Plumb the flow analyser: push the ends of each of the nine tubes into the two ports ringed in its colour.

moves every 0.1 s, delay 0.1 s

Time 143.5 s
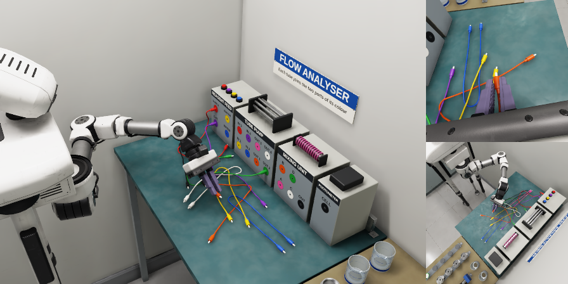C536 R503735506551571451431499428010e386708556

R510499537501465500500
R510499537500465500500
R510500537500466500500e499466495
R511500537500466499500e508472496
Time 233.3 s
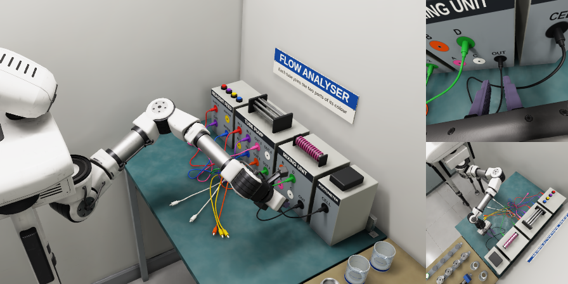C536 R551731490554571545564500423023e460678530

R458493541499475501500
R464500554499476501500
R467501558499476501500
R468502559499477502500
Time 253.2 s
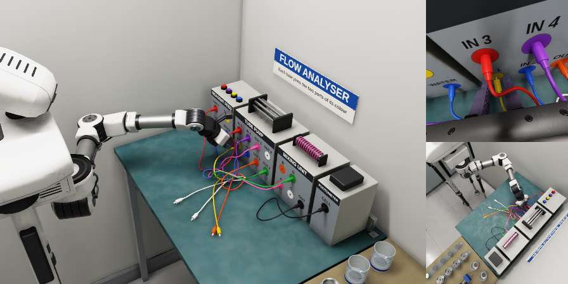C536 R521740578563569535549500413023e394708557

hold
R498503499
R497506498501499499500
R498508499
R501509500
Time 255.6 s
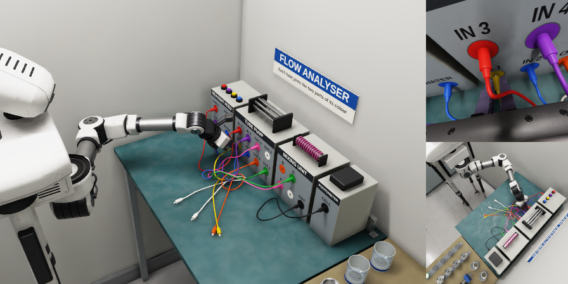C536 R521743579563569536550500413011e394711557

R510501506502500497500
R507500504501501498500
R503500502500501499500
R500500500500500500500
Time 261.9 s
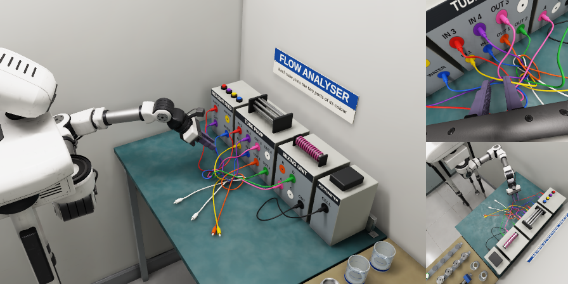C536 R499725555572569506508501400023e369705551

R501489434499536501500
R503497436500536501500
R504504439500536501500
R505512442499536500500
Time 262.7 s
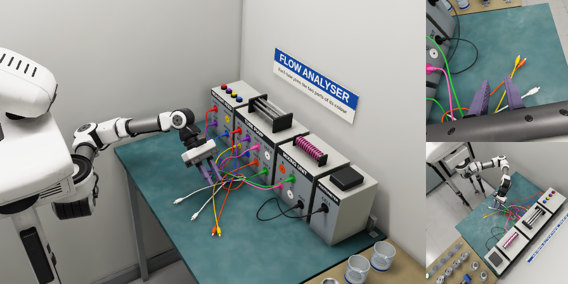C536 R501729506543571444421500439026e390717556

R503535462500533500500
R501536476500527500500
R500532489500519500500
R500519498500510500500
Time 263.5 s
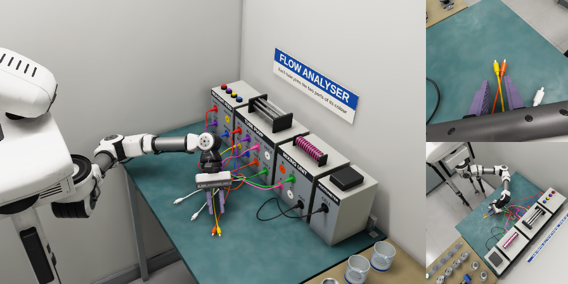C536 R502747493512570430401500484026e410728554

R505496484505499477500
R506495480505500471500
R507497481504500471500
R506502483504500475500
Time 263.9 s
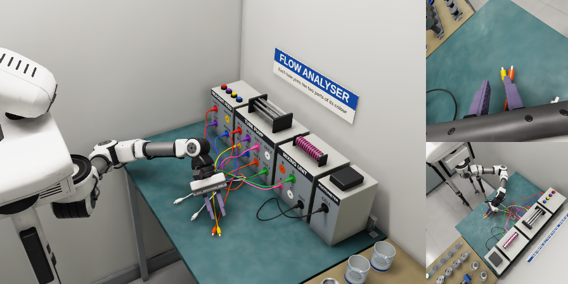C536 R504745486534568435406532484021e404733553

R504506487503499481500
R502509493502500490500
R500510497500500497500
R498508499499500502500
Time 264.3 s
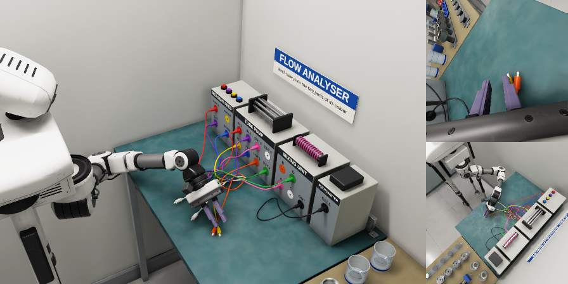C536 R506748482549561437416553486021e398743549

R496506499499500505500
R494506500499500510500
R494507499498500515500
R496509499496500523500
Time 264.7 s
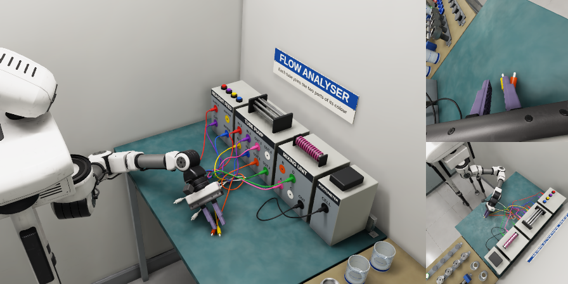C536 R504750482543564436412544484020e398742550

R500511499495500530500
R502512498496501529500
R502511498497501524479
R501510498499500514500
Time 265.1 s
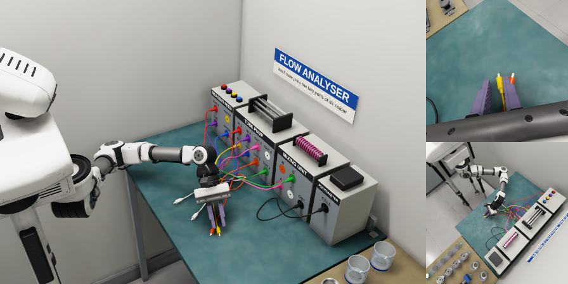C536 R504752482518570431402508482021e409733553

hold
hold
R500507500
hold
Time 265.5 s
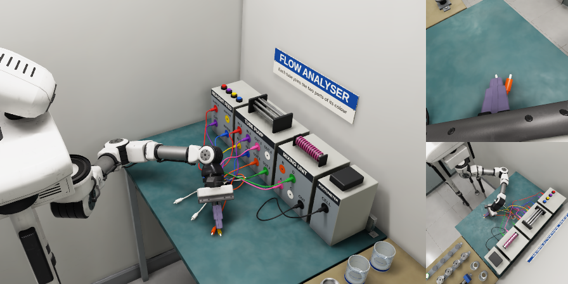C536 R504752482513570430402500482000e414731553

hold
hold
R501508500501500501523
hold
hold
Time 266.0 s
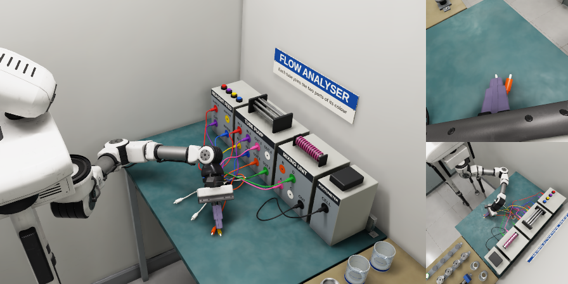C536 R504752482513570430402501482000e414731553

R500508500
hold
hold
hold
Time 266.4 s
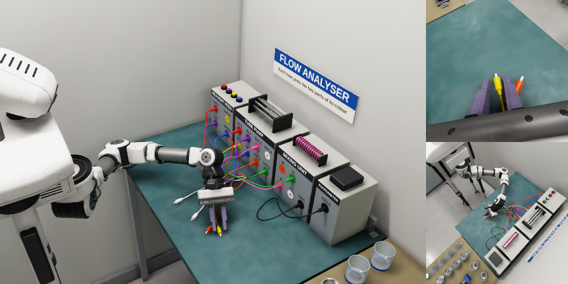C536 R504754482512571430402500482023e414732553

hold
R500500501500497500497
R500501501500495500477
hold
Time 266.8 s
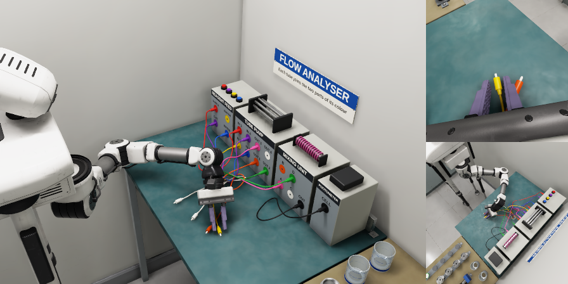C536 R504754482513571431402500481023e413732553

hold
hold
hold
hold
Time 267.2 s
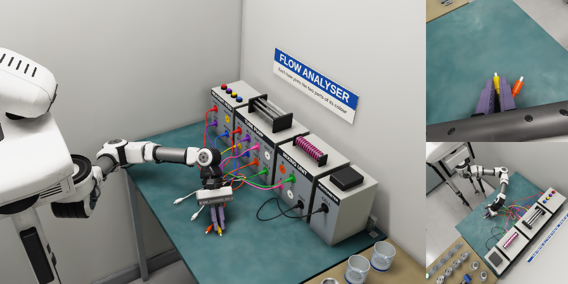C536 R504754482515571431402500478010e412732553

R499484499500496500500
R498467500500491500500
R496450505501486499500
R494444513500481499500
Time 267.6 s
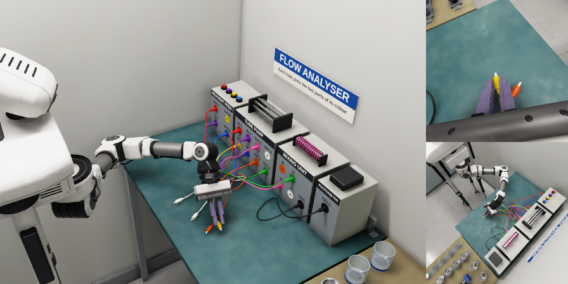C536 R504745482521571433405500470010e411729554

R488450529500475500500
R483462545499471500500
R479473556499470500500e437490497
R479480560500470500500
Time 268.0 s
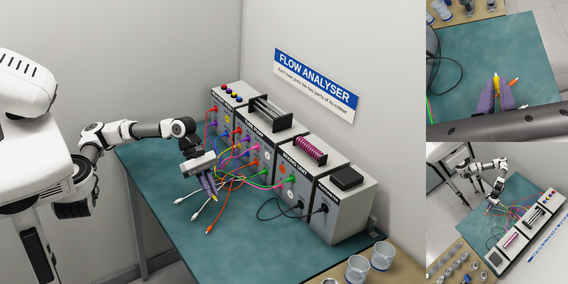C536 R498726496544571445422500438010e396717556

R481485562500470500500
R483488564500471500500
R487491566500471500500
R490493567501471500500
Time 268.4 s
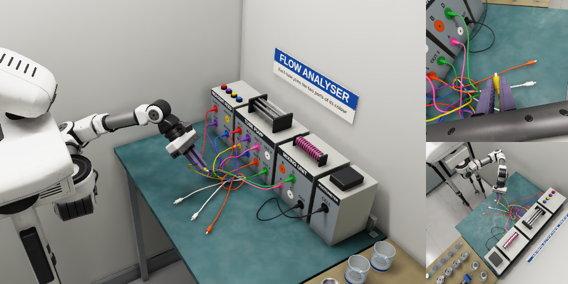C536 R490720522563571468455500411010e372714552

R493496567501472500500
R495498568501473500500
R497501568500474500500
R499502568500474500500
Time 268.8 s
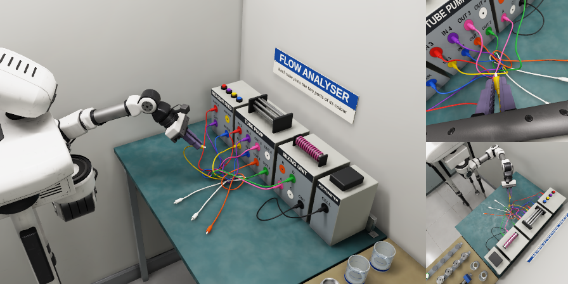C536 R488718550570571495492500400010e362709548

R501503567501474500500
R503503565501474500500
R511506559501476500500
R520509552501478500500
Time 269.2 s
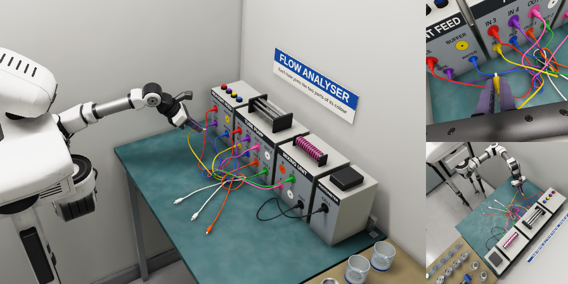C536 R488720577568571520529500404010e362704548

R530510540501483500500
R535510530501488500500
R531506520501494500500
R524503512
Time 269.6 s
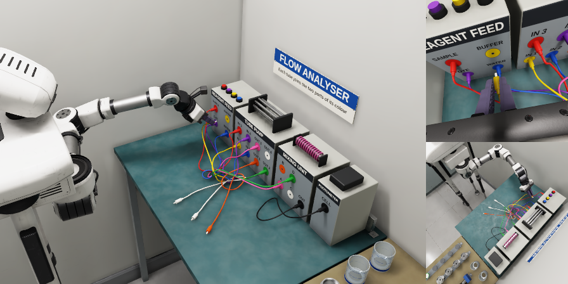C536 R500723593562571535549500413010e375700553

R513500505500500500500
R505500501
hold
hold
R504501501501500499500
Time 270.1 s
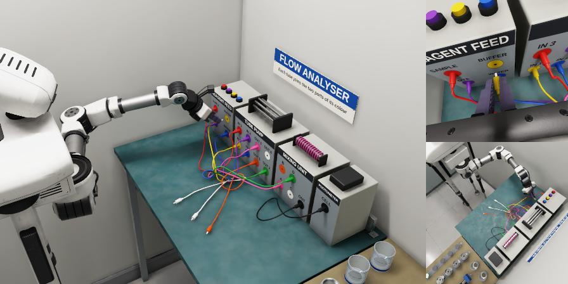C536 R504724596561571535550500413010e381700555

R508501502
R509501503
R508500504
R508500504
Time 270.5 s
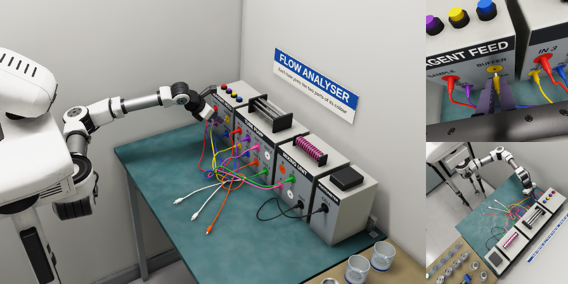C536 R507724597562570536550501413010e383700555

R508500504
R509500505501501499500
R512500506501501497500
R514500508502500496500
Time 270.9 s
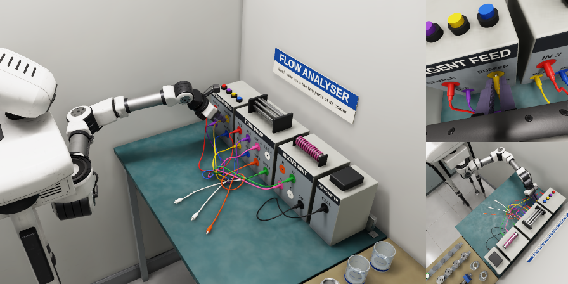C536 R509724598562570536549501413010e387700556

R517500509503500495500
R514500507
hold
R510500505502500497500
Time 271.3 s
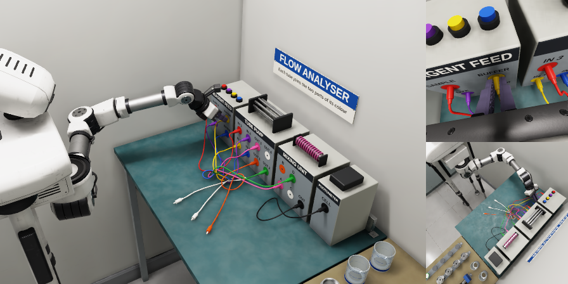C536 R511724599562569536550500413010e388701556

R506499503501500498500
R503499501501500499500
R500499499500500500500
R500499499
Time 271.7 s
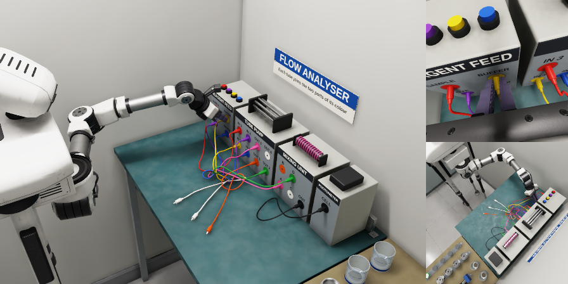C536 R511724599562569536550501413010e388700556

hold
hold
R500499499500501500513
hold
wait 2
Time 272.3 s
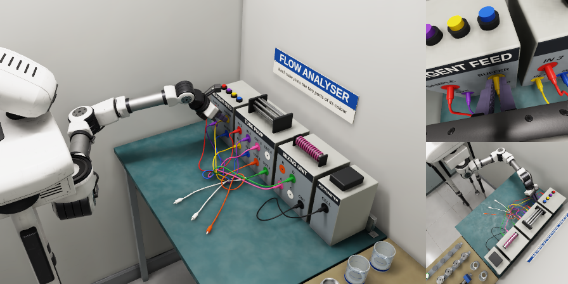C536 R511724599562570536549501413010e388700556

hold
hold
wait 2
R494495497
R487489492500502500500
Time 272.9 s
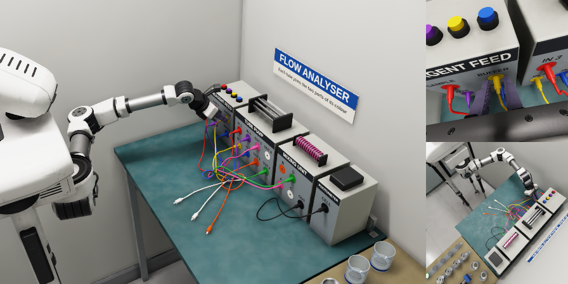C536 R510724599562570536549501413023e387700556

R474482482500512500500
R464480473500524500500
R468486464499531500500
R480494456499533500500
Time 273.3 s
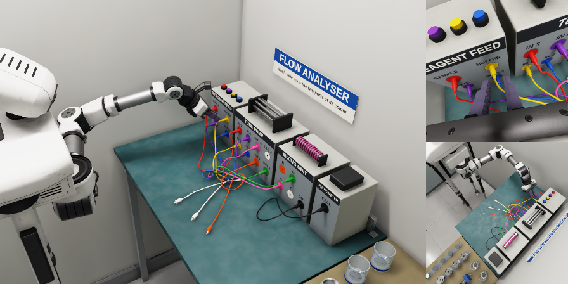C536 R501718592567570526535501406023e377701554

R493503449499534500500
R500508445499534500500
R504512443499535500500
R505513443500534500500
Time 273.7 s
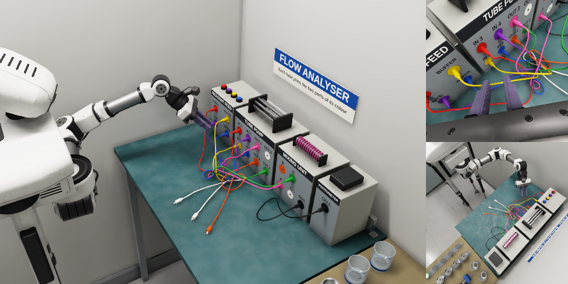C536 R496717572571570492489501401023e373709552

R505513443500534501500
R504512444500534501500
R504512444499534501500
R503512445499533500503
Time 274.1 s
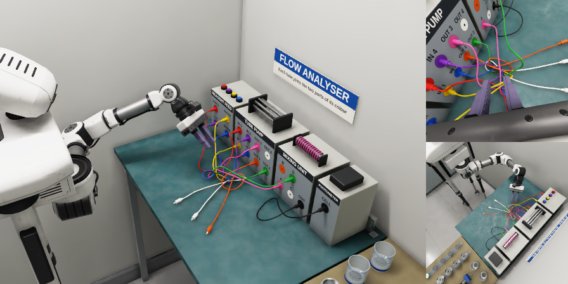C536 R498723549559570461444501417023e381716554

R503512445500533500500
R503511446500533500500
R503511445500533501500
R503512446500533501500
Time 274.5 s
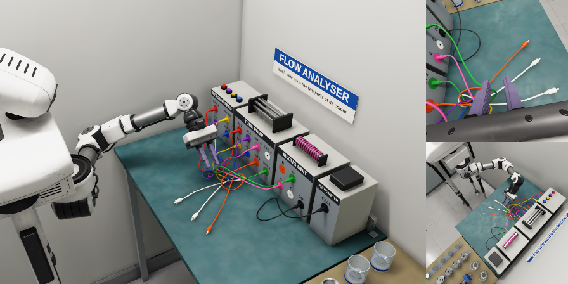C536 R499727526535570438412501452026e395720556

R503513447500533500500
R503514450500533500500
R502520456500533501500
R501526464500532501500
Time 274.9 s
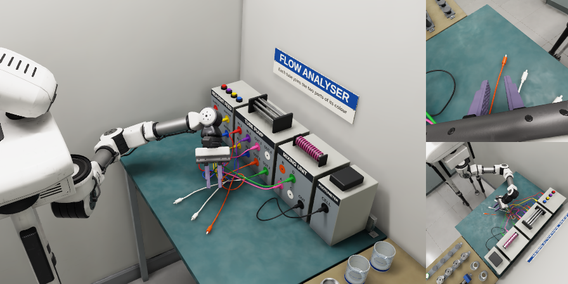C536 R500733504502571429400501498026e414722555

R501530477500526500500e531498492
R500528490500519500500e520494495
R499517498500510500500e511496497
hold
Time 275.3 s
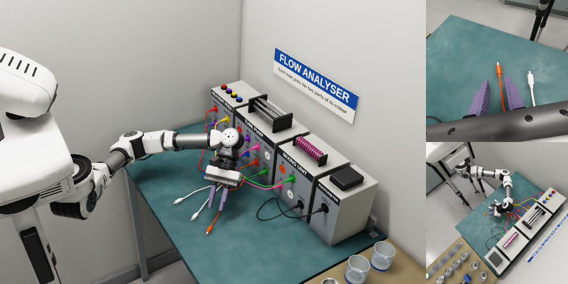C536 R501744494475571434407500536026e429722551

hold
hold
R495505488
R489511476
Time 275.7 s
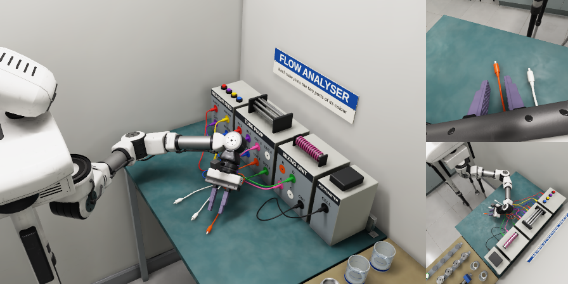C536 R501746493473571435408500539026e430722551

R488515474
R491516481
R496514490
R498511496500500500474
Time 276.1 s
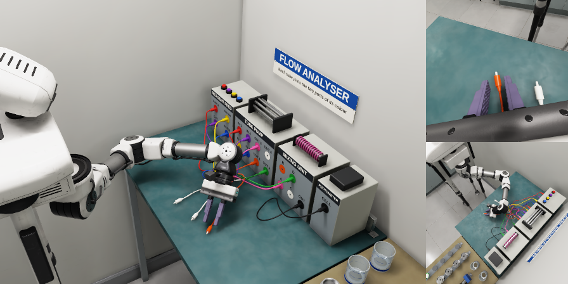C536 R497751484473571435408500538026e428727551

R499506499
R500502500
hold
hold
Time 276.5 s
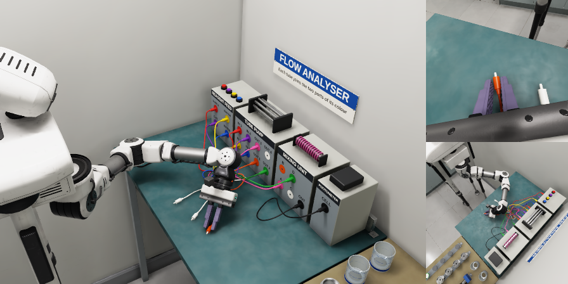C536 R496754483473571435408500538011e427728550

R500500500
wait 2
R501484500500493500500
R502468501500485500500
R506459503500476499500
